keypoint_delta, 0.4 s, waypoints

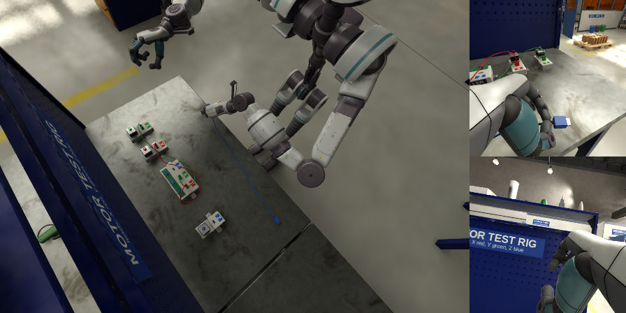R -301 704 659, -26 65 -71, -68 -65 -34, 17, tips 24 32 133, 25 85 135, 8 54 93. L -51 1036 694, -23 86 46, 88 -2 48, 0, tips 25 -47 134, 29 -65 136, 9 -56 79. Base. Camera 1969, 7 92 38, 100 -8 0

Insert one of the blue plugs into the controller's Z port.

R500501500503503502496497499t500500500i499500500m500500500 L479441480507521457496514460t500491495i501509494m500500499 B500500500
